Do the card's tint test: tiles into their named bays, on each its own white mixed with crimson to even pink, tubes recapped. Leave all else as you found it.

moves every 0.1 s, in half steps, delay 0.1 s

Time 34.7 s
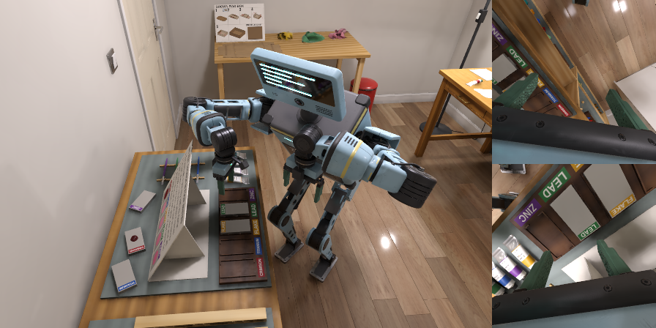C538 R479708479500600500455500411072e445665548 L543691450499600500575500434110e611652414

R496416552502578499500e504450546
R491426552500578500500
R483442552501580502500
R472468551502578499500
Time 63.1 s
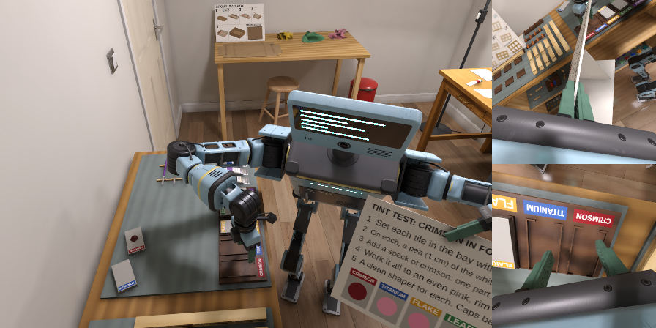C538 R497725414500600500544500410068e443669470 L613651371423563507547550573003e703666403

E368529
E377527
E400522
E434514
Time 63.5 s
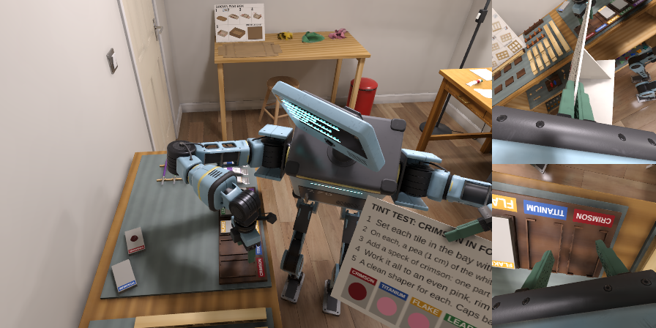C538 R497725414500600500544500410068e443669470 L613651371423563507547550573003e703666403

hold
hold
hold
hold
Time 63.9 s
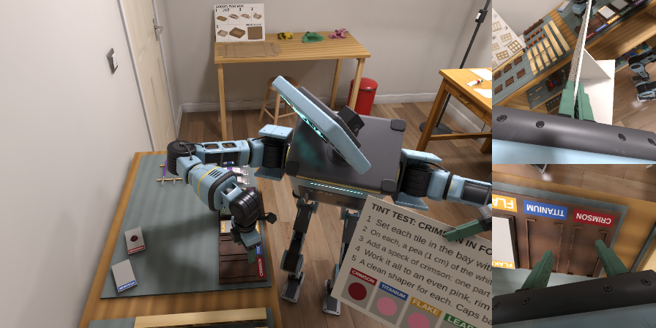C538 R497725414500600500544500410068e443669470 L613651371423563507547550573003e703666403

hold
hold
R488500504500516500504
R474500507500534500500
R460500510500554500500
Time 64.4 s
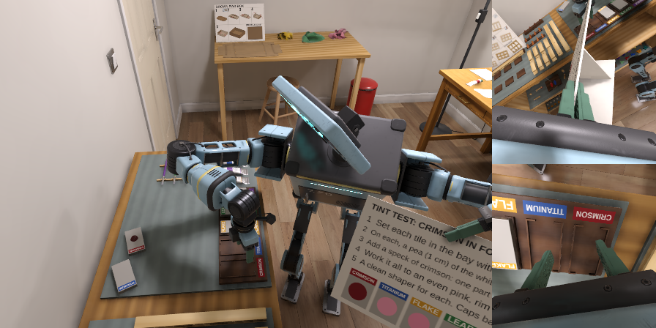C538 R495725415500600500537500407072e443669471 L613651371423563507547550573003e703666403

R448500512500570500500
R444500512500576500500e487506549
R445500515500576500500e491506546
R445500515500576500500e491510546
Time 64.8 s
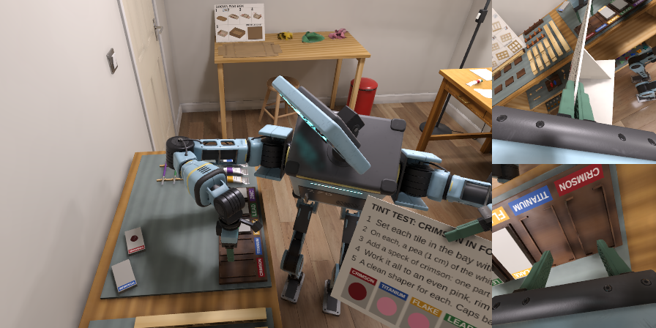C538 R484725417500600500485500401072e440671480 L613651371423563507547550573003e703666403

R443502514500576500500e494508543
R444502512500576500500
R445500513500576500500
R445498515500576500500
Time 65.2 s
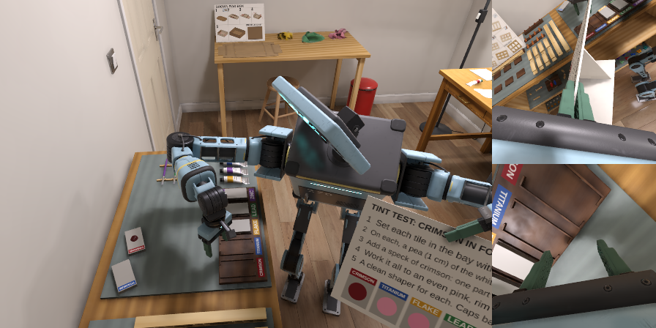C538 R470725420500600500428500430072e438674491 L613651371423563507547550573003e703666403

R443500514502576501500
R444500512501576503500
R444500512499576502500
R445500515500576500500
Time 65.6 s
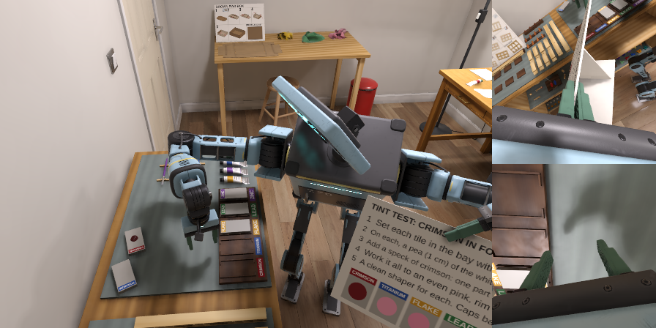C538 R459725423500600500404500474072e438676496 L613651371423563507547550573003e703666403

R443500514500576500500
R443502514500576500500e503504525
R445500513499576502500e502502522
R445500513499576502500e502504518
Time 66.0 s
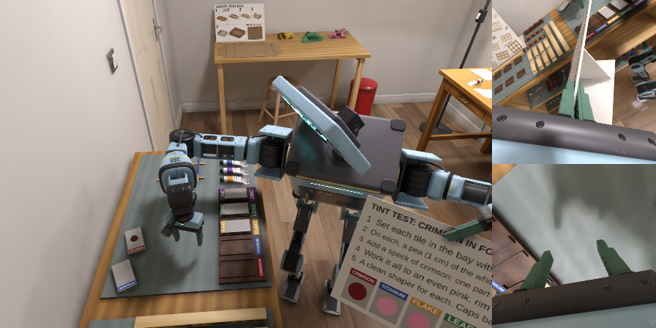C538 R447725426501600500405500531072e438678502 L613651371423563507547550573003e703666403

R443500514500576500500e501506513
R443500514500576500500e501504513
R443500514500576500500
R445502513500576500500
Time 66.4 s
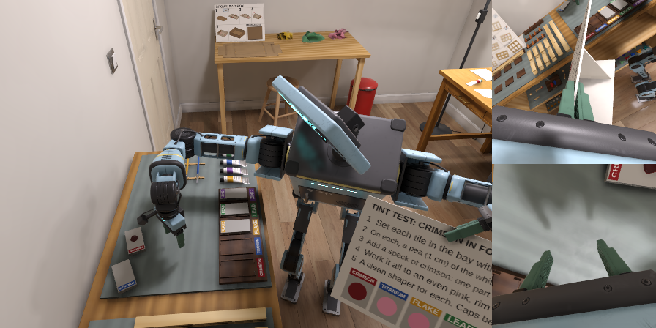C538 R435725429500600500438500578072e439679506 L613651371423563507547550573003e703666403

R445502513500576500500
R443500514499576502500
R443500514499576502500
R443500514500576500500
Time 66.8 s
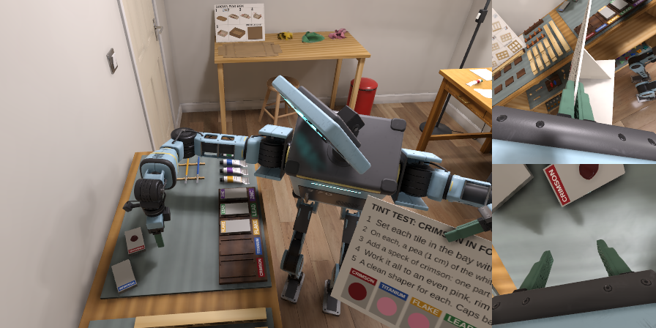C538 R422725432500600500491500600072e439680507 L613651371423563507547550573003e703666403

R444500512500576500500
R445500513502576501500
R445500513502574501500
R444500512499576502500
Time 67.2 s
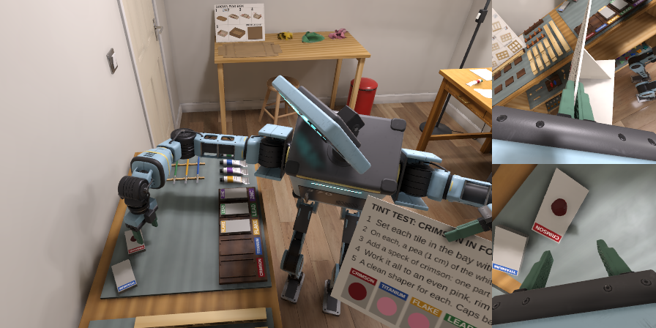C538 R408725436501600500553499585072e439680506 L613651371423563507547550573003e703666403

R443502514499576502500e499490491 Le499500502
R447504514500572500500
R453504510500562500500
R471514508500542500500
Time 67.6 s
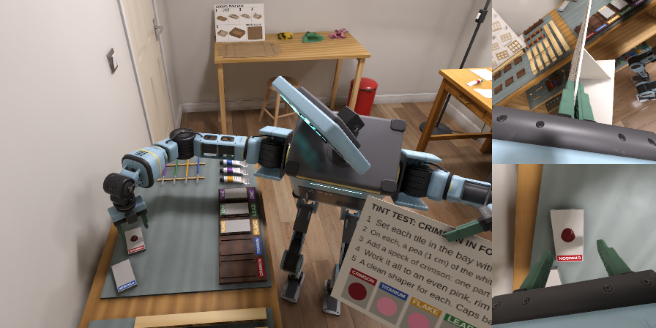C538 R398726438501600500586500551072e438678504 L613651371423563507547550573003e703666403

R485518505499520502500
hold
hold
R500500500500500500500
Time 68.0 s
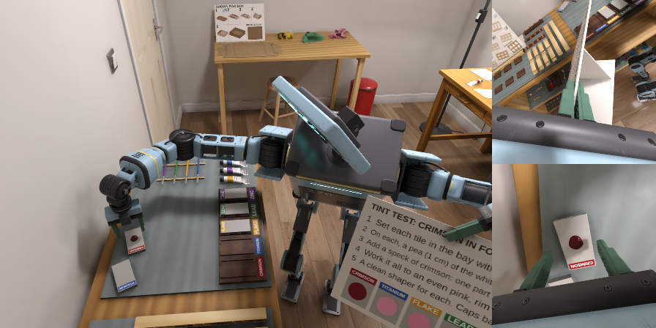C538 R395728439500600500593500538072e438679503 L613651371423563507547550573003e703666403

hold
R500502500
R502508501
R504516501
R503526503500498500500
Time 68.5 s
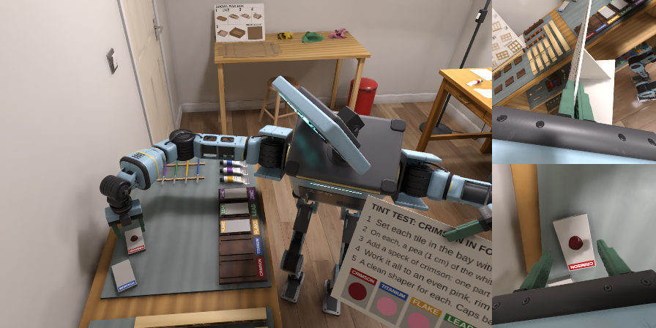C538 R395730439500600500593500538072e438679503 L613651371423563507547550573003e703666403

R502532505
R502532505
R501526503
R500516500
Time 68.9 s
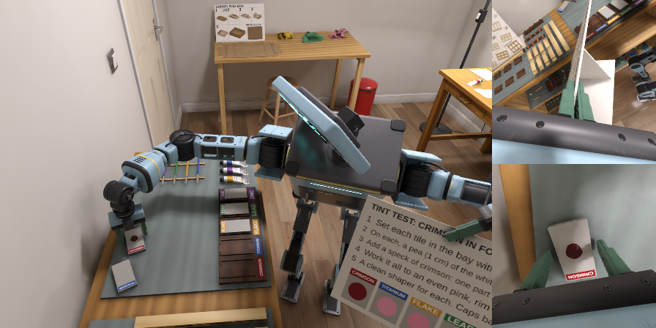C538 R396736440500600500592500538072e438680504 L613651371423563507547550573003e703666403

R500510500
hold
R500502500
R500500500500500500495
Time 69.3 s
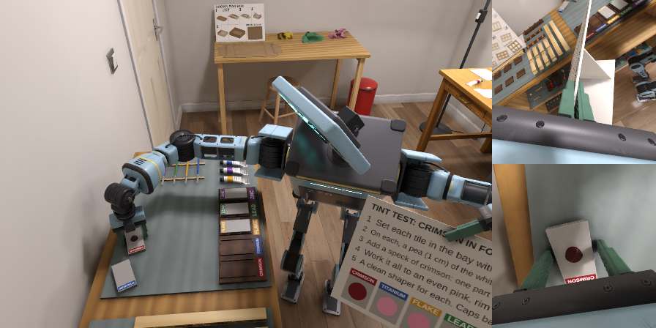C538 R396738440500600500592500538072e438681505 L613651371423563507547550573003e703666403

hold
R500500500500500500495
R500500500500500500495
R500500500500500500495
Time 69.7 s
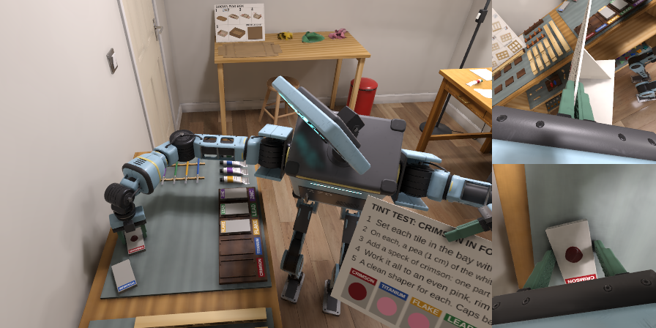C538 R396738440500600500592500538062e438681505 L613651371423563507547550573003e703666403

R500500500500500500495
R500500500500500500495
hold
hold
R500500500500500500495
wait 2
R500482500
R500462500500498500500
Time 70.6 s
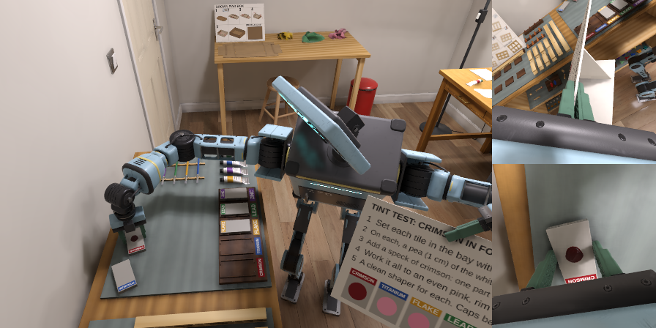C538 R396738440500600500592500538058e438681504 L613651371423563507547550573003e703666403

R505446498500494500500
R512440496500484500500
R530454490500462500500
R547478484500440500500
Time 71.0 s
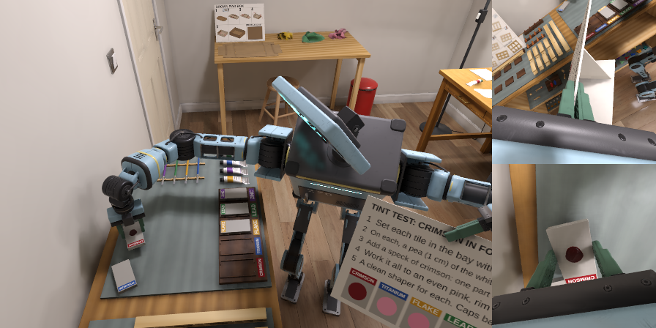C538 R397728439500600500590500544058e438679504 L613651371423563507547550573003e703666403

R557494482500428500504
R561498481500424500500
R562498479501422498500
R562498479501422498500
